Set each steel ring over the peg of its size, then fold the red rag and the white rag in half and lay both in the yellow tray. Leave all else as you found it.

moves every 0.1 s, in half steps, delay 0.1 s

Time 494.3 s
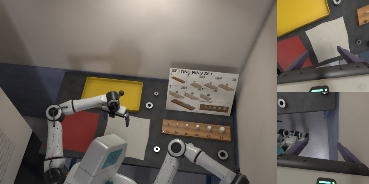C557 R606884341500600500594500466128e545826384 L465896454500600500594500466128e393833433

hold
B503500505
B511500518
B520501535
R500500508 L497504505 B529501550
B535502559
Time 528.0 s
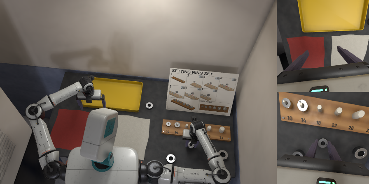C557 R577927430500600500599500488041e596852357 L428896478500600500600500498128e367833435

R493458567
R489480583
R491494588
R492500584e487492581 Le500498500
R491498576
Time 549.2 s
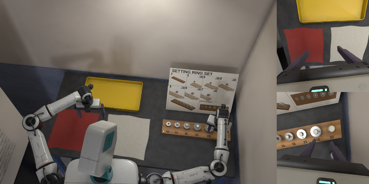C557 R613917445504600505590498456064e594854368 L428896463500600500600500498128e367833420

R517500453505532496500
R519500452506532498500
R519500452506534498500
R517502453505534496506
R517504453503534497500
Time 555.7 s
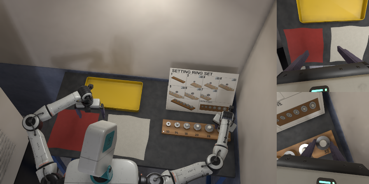C557 R628930456512598516580500439060e591857376 L428896463500600500600500498128e367833420

hold
R500488500
R500466500
R485448500498496501500 L496502501500498500500
R459440502498488501500 L493506506500492500500
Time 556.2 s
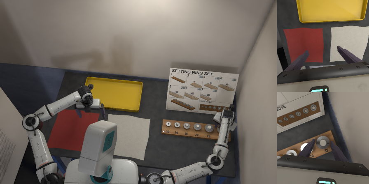C557 R628925456512598516580500440070e591856376 L428896463500600500600500499128e367833420

R431452506498478501500 L488512510500486500500
R408478507496472501500 L483516513500482500500
R394496509496470501500e504494493 L480518517500480500500
R390502510496468501500e501494498 L482518516500478500500
R390502508496468501500 L481518514500478500500
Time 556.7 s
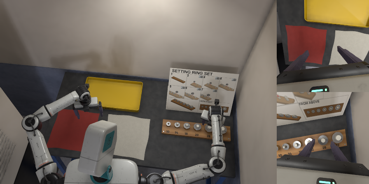C557 R608917457509598516590499457070e593853372 L424900466500600500599500512128e365834420

R390502508495468504500 L481518514500480500500
R390500508495468504500 L482518516500480500500
R392500508496468501500 L482518516500480500500
R392502508496468501500 L481518514502480499500
R392502508495468504500e485496540 L481518514502478499500
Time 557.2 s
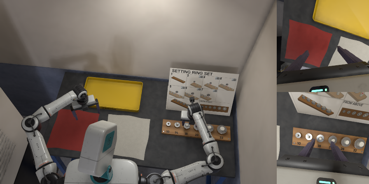C557 R577917460504599514599498487070e591854377 L419905470500600499595500532128e364837419

R392500510497468503500 L482518516500478500500
R394498509496468501500 L482516516500480500500
R393500507496468499500 L482514516501480502500
R392500508496468501500 L479514515501480502500
R392500508496470501496 L481514514500480500488
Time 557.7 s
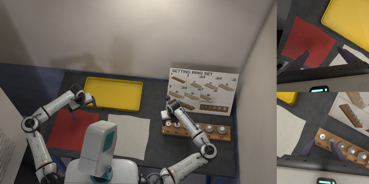C557 R546917462500599511598498519070e585854390 L414909474500600500586500551128e363839419

R392502508498470499500e455498559 L482512516500478500500
R393502507498468499493e451494559 L482510516500478500477
R394500509498468499500e445494558 L481510514502480499500
R394500509498468499490 L481508514502480499485
R393500507498468499500 L482506516500480500500
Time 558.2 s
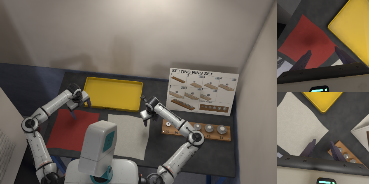C557 R513917464498600507586498550060e571853406 L408913478500600500572500569096e362841419

R393500507498468499497 L482508516500480500489
R394500509498470499500 L481508514500480500500
R394500509498470499497 L479506515500478500489
R393500507498468499500e415496536 L481506514500478500500
R393500507498468501497e411490531 L484508515500480500489
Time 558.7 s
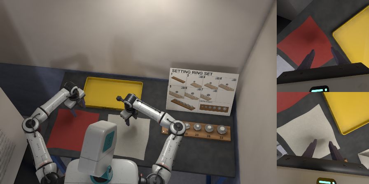C557 R483917466499600503567499574054e549854421 L403915483500600500557500582072e362842420

R394500509499468498500 L482508516500480500500
R396502508499470498500 L481506514501480502490
R400500507498470499500 L481506514502480501500
R414500507498474501496 L485504513502484499496
R437500506500482500500 L490504509500488500500
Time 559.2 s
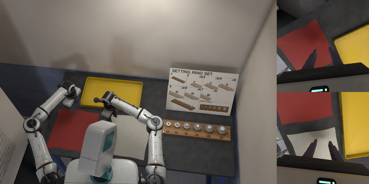C557 R454917468500600499542501591047e520853427 L398917487500600500540500592047e363844420

R464500505502490499500 L495502506
R486500502502496501500 L499502502500498500500
L500500500
hold
hold
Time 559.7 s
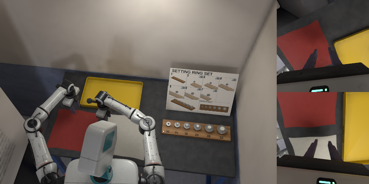C557 R448917468500600500536500593047e510853426 L397917488500600500536500593047e363844421

B499500505
B496500519
L498500499 B492500537
R497498497 B488499550
B486499556
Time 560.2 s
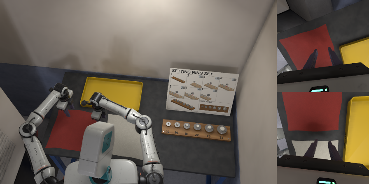C557 R437918465500600500528500596047e505853428 L385917480500600500528500596047e359844413

R500498500 B487500553
L500500500 B491500541
B495500524
L503500503
L505500503
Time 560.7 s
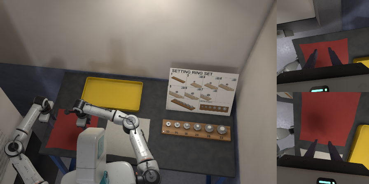C557 R418917454500600500513500599047e489853428 L364917462500600500513500599047e347844389

R502500501
hold
hold
hold
hold
R500516500 L501516502
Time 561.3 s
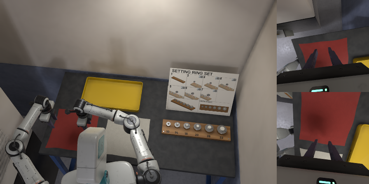C557 R419917455500600500514500599047e490853429 L365917462500600500514500599047e348844389

R502536501 L503536503
R503554503500502500500 L504552505500502500500
R502562501 L504560505500502500500
R501554502 L503556503
R500542500 L501544502
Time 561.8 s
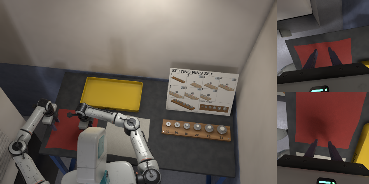C557 R420930455500600500515500599047e490859428 L366930463500600499515501599047e349849391

R500532500 L500530500
R502522499 L500520500
R500510500 L500510500
R500504500500500500490 L500504500500500500490
R500506500500500500490 L500506500500500500490
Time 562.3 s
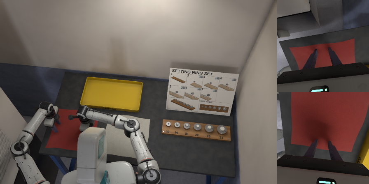C557 R420935455500600500514500599047e489863428 L366935463500600500515500599047e350853392

R500508500500500500490 L500508500500500500490
hold
R501508502499502498490 L500508500500500500490
R501508502499502498490 L500508500500500500490
R501508502500500500490 L500508500498500499490
